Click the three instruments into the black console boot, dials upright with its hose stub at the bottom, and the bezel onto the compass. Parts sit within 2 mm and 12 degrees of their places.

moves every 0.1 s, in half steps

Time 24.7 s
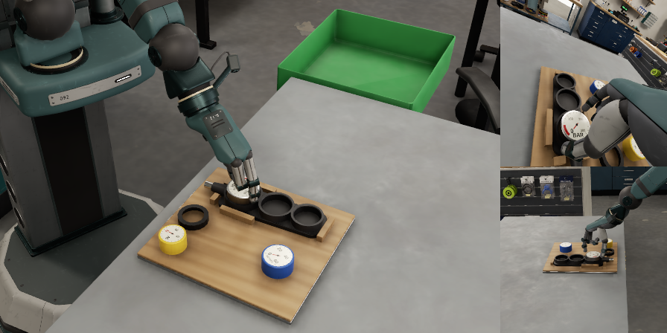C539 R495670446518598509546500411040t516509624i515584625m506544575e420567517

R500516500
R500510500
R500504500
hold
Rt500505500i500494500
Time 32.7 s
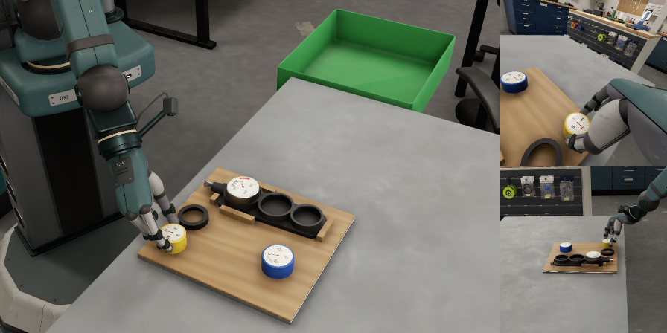C539 R468674421543590498496500400024t515520625i515572626m506544564e413568508

R505498498499474524500t500506499m500500501
R505498498497474523500
R505500498497472523500i501493499
R504500500497472523500m500500501
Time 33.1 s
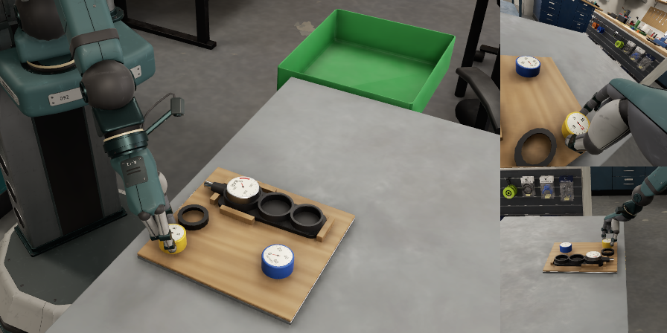C539 R468674420525597504516499401024t515519624i515572626m506544565e414569507

R504498500496472521500
R504500500495472520500
R504500500493472519500m500500501
R504500502493472519500
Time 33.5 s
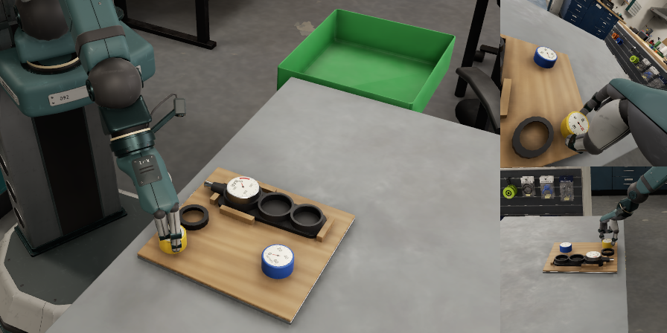C539 R468673420509600503537500407024t515519624i515572626m506544565e415570507

R504500502491470518500
R504500502491470518500
R504500502489472517500
R504500502487472516500
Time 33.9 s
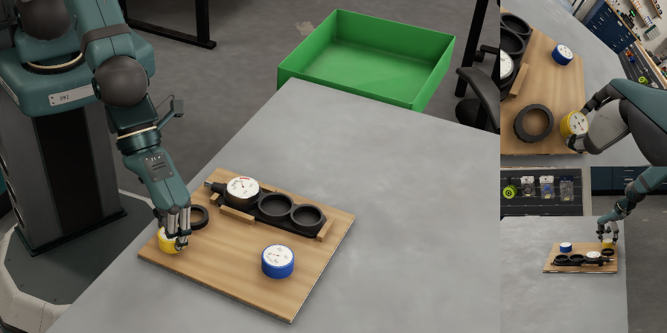C539 R468673421495600496557500418024t515519624i515572626m506544566e416570507

R503500504487470516500
R503502504487470516500
R503502504486472515500
R501502503484472514500
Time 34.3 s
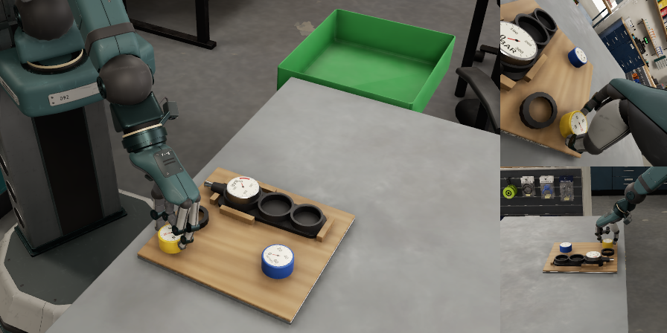C539 R469674421485598484573500432024t515519624i515572626m506544566e416570508

R500500504484472514500
R502502505482474513500
R502502505480474512500
R500502504478474512500
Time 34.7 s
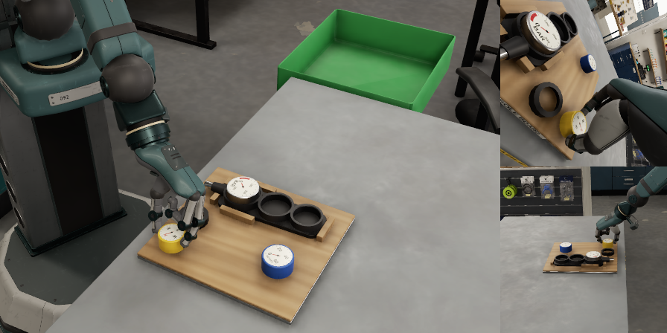C539 R469674421480592467586500448024t515519624i515572626m506544566e416569509

R500502504478476512500
R500502504477476511500
R500504504474478512500
R497504505473478509500
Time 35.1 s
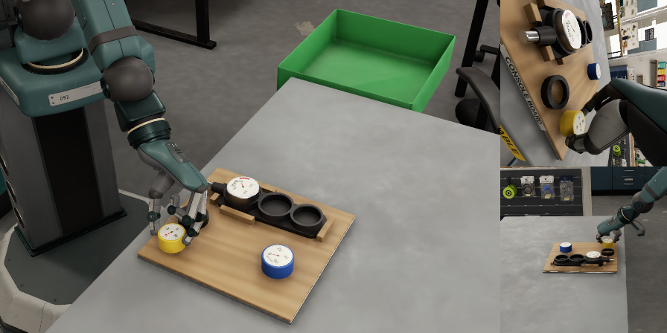C539 R469674421480582447594500465024t515520624i515572626m506544566e416568511

R497504505475482510500t500504499i500495499
R498502504484488505500t500501500i500498500
R500500500495496502500t500499500i500501500
Rt500497500i500504500
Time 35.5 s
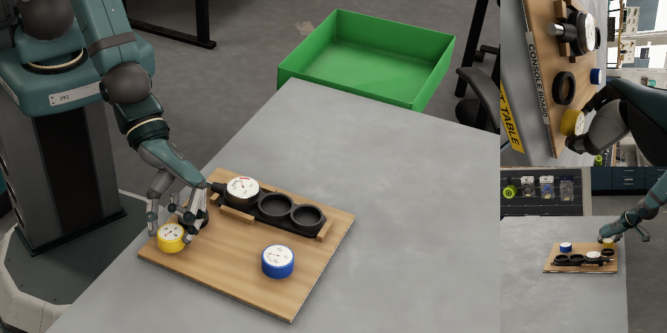C539 R469674421482574435596500474025t515518624i515572626m506544566e416568511

R500500500t500495500i500505500
Rt500494500i500508500m500499504
Rt500497500i500505500m500499505
Rm500500506
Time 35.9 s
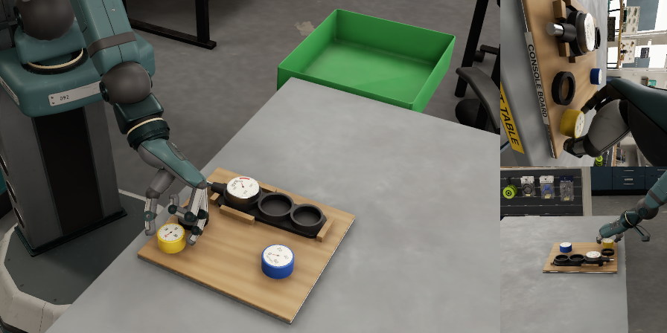C539 R469674422482574436596500473034t515513624i515580626m506543569e416568511

R500500500503502499500m500500504
R501498498511508496500m500500503
R500498496521516493500
R501498494527520491500
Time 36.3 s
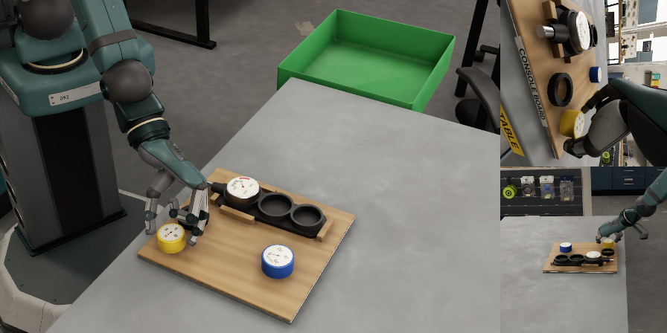C539 R469674421481580443595500468034t515513624i515580626m506543574e416568511

R501496494528522489500t500501500
R500496496524524488500
R500498496522524487500
R498498495522526488500
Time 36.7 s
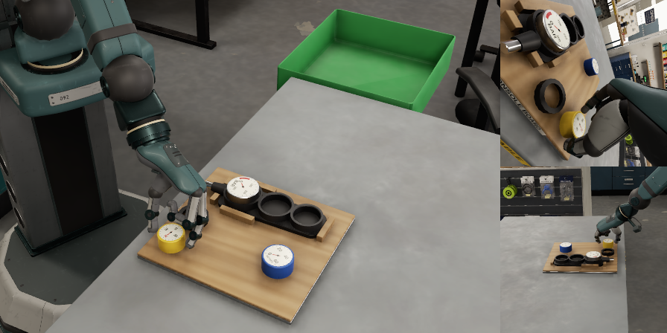C539 R469674421480591463587499451033t515514624i515580626m506544574e416569509

R498498495522526488500
R500498496520526488500
R499498497516526486500
R497498496516528486500
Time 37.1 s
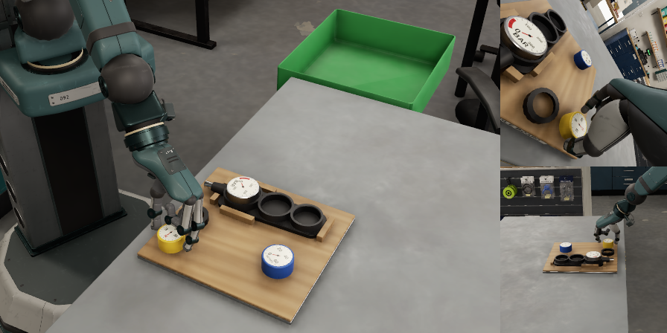C539 R469673421484597481576500435033t515514624i515580626m506544574e416570508

R497500496514528485500
R497500496514528485500
R497498496513530484500
R496500496511530483500
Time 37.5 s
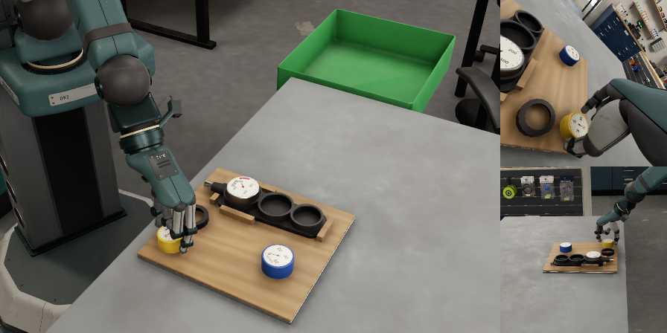C539 R469673421493600494560500420033t515514624i515580626m506544574e416570507

R495500497511530483500
R496500498511528483500
R496500498509528482500
R496500498507528481500
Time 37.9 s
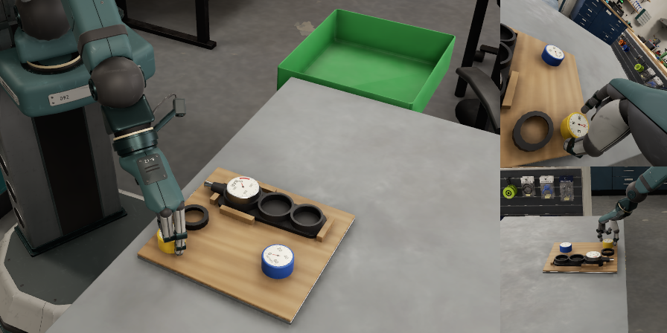C539 R468674421506600503541500409033t515514624i515580626m506544574e415570507

R496500500507528481500
R496500500505528480500
R494502499505528478500
R494502499505528478500
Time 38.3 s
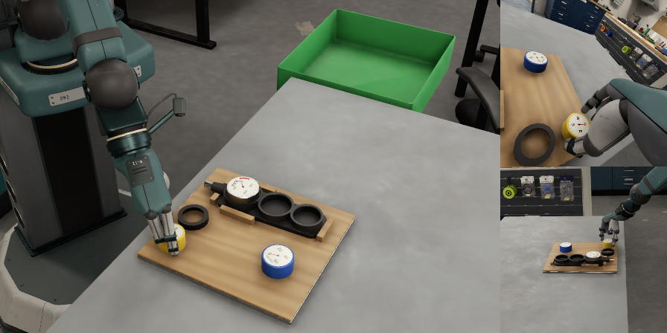C539 R468674420522597504520499402033t515514624i515580626m506544574e414569507

R495500502505528478500
R495500502503526477500
R495502502501524476500
R497502501499524475500
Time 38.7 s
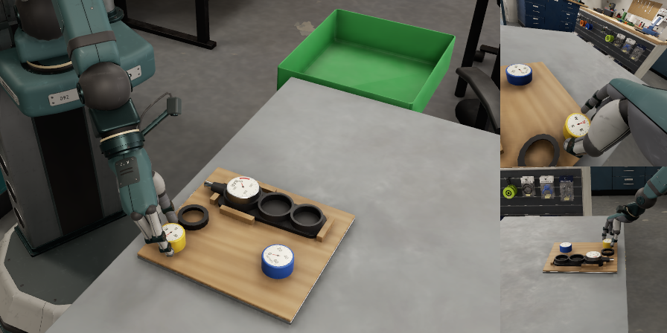C539 R468674421540592500500500400033t515514624i515580626m506544574e413568508

R496502503498522477500
R496502503498514486500
hold
hold
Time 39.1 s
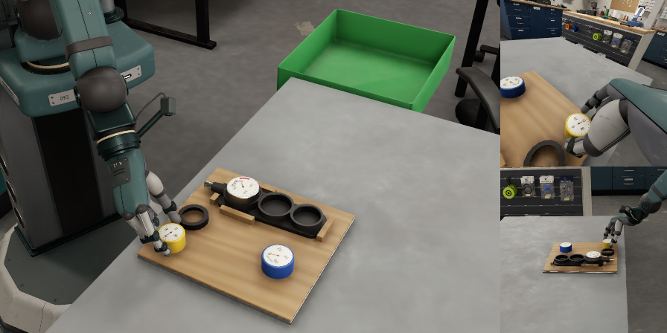C539 R468674421550586494489500401033t515514624i515580626m506544574e413568509

R497502501497510487500
R496502503496516478500
R497502501498512486500
R500500500500504496500
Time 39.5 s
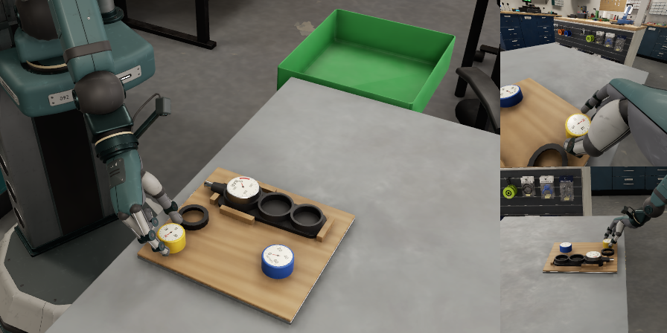C539 R467674421558581489481500402033t515514624i515580626m506544574e413568508

R500500500
hold
hold
R499500502
R496500504t500505500i500494500
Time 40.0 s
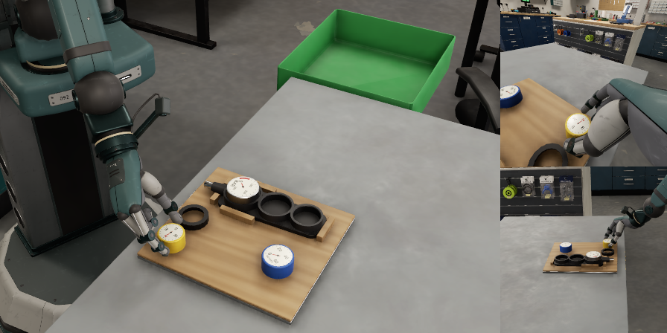C539 R467674421558581489481500402033t515514624i515580626m506544574e413568509

hold
Ri500494500
Rt500504500i500493500
Rt500504500i500493500
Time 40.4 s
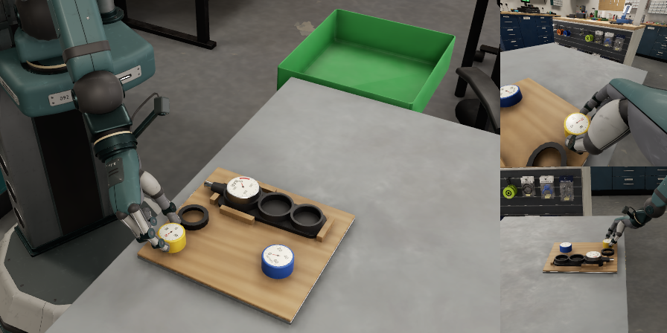C539 R467674421558581489481500402024t515519625i515573626m506544574e412568509

Rt500499500i500497499
Rt500504499i501495498
Rt500509499i501491498m500500497
Rt501512498i501490498
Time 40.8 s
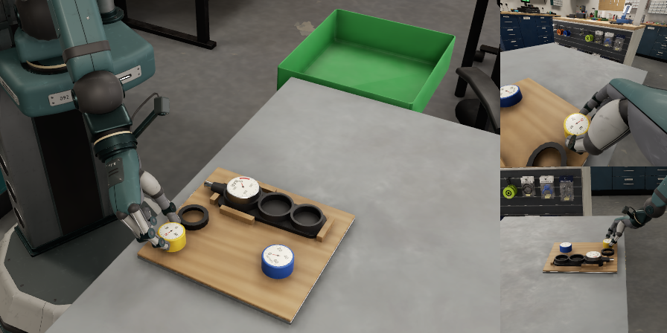C539 R467674421558581489481500402023t515519624i515571625m506544572e412568509

Rm500500497
Rt501512498i501489498m500500497
Rt501511498m500500497
Rm500500497
R500498500t501510498i502490498m500500497
R500492500t500508499i501491499m500500497
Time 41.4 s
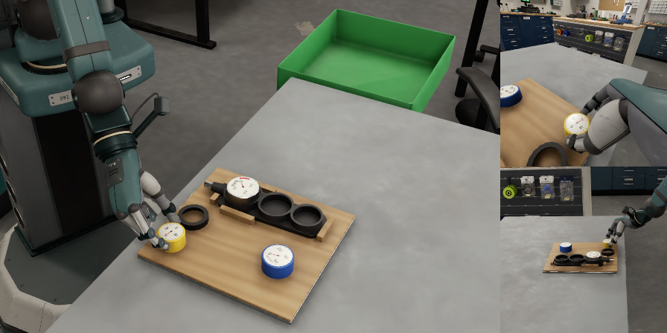C539 R467674421558581489481500402023t515520624i515571625m506544567e412568509

R504482502t500507499i501492499m500500497
R518468505500498500500
R537460507500494500500t501506499i501493498m500501498
R563466514500488500500m500501500
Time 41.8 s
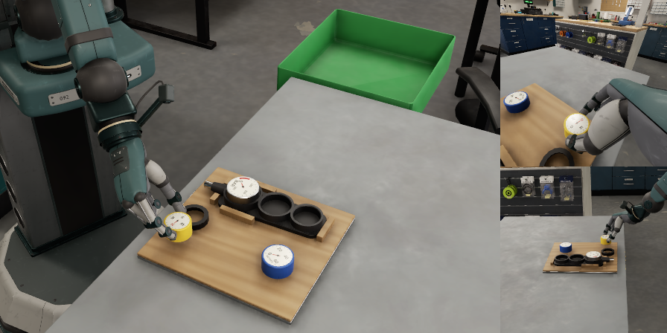C539 R471668422558581490483500401023t515519624i515571626m506544564e412566512

R588474517500484500500i501494499
R599482521500482500500
R601490522499482497500t500506499m500500501
R601494522499484497500
